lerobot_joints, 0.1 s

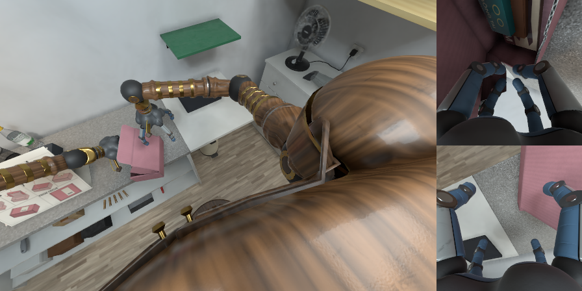R joints 24 66 -85 102 62 -99 49, 643 16 186, 8 -2 -100, 90 42 7, 173, tips 0 -96 179, 97 0 180, 0 97 180, -97 0 180. L joints 52 92 -134 104 16 7 58, 689 169 116, 36 -68 -64, -30 57 -77, 27, tips 0 23 179, 23 0 179, 0 -23 179, -24 0 179. Torso joints 523. Base. Camera 94 -31 848, 40 -24 -88, -51 -86 0
{"right_j1.pos": 23.6, "right_j2.pos": 65.9, "right_j3.pos": -85.2, "right_j4.pos": 101.8, "right_j5.pos": 61.9, "right_j6.pos": -98.7, "right_j7.pos": 49.4, "right_grip.pos": 89, "right_thumb_x.pos": 0.0, "right_thumb_y.pos": -96.1, "right_thumb_z.pos": 179.3, "right_index_x.pos": 97.0, "right_index_y.pos": -0.1, "right_index_z.pos": 179.6, "right_middle_x.pos": 0.2, "right_middle_y.pos": 96.8, "right_middle_z.pos": 179.5, "right_ring_x.pos": -97.3, "right_ring_y.pos": 0.0, "right_ring_z.pos": 179.6, "left_j1.pos": 52.2, "left_j2.pos": 92.2, "left_j3.pos": -134.0, "left_j4.pos": 103.6, "left_j5.pos": 16.4, "left_j6.pos": 6.5, "left_j7.pos": 58.0, "left_grip.pos": 14, "left_thumb_x.pos": 0.0, "left_thumb_y.pos": 23.4, "left_thumb_z.pos": 178.7, "left_index_x.pos": 23.5, "left_index_y.pos": -0.2, "left_index_z.pos": 178.8, "left_middle_x.pos": -0.1, "left_middle_y.pos": -23.0, "left_middle_z.pos": 178.6, "left_ring_x.pos": -23.9, "left_ring_y.pos": 0.2, "left_ring_z.pos": 178.7, "t1.pos": 522.8, "forward.pos": 0.0, "left.pos": 0.0, "turn_left.pos": 0.0}

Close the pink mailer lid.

{"right_j1.pos": 22.1, "right_j2.pos": 66.5, "right_j3.pos": -84.1, "right_j4.pos": 102.4, "right_j5.pos": 63.8, "right_j6.pos": -100.8, "right_j7.pos": 66.4, "right_grip.pos": 98, "right_thumb_x.pos": 0.0, "right_thumb_y.pos": -105.9, "right_thumb_z.pos": 179.3, "right_index_x.pos": 105.9, "right_index_y.pos": 0.0, "right_index_z.pos": 178.5, "right_middle_x.pos": 0.2, "right_middle_y.pos": 105.9, "right_middle_z.pos": 178.5, "right_ring_x.pos": -106.4, "right_ring_y.pos": 0.0, "right_ring_z.pos": 178.5, "left_j1.pos": 53.2, "left_j2.pos": 94.8, "left_j3.pos": -135.5, "left_j4.pos": 100.1, "left_j5.pos": 16.6, "left_j6.pos": 12.8, "left_j7.pos": 58.7, "left_grip.pos": 14, "left_thumb_x.pos": 0.0, "left_thumb_y.pos": 23.6, "left_thumb_z.pos": 178.8, "left_index_x.pos": 23.0, "left_index_y.pos": -0.2, "left_index_z.pos": 178.4, "left_middle_x.pos": -0.1, "left_middle_y.pos": -22.9, "left_middle_z.pos": 178.0, "left_ring_x.pos": -24.0, "left_ring_y.pos": 0.2, "left_ring_z.pos": 178.7, "t1.pos": 523.2, "forward.pos": 0.0, "left.pos": 0.0, "turn_left.pos": 0.0}
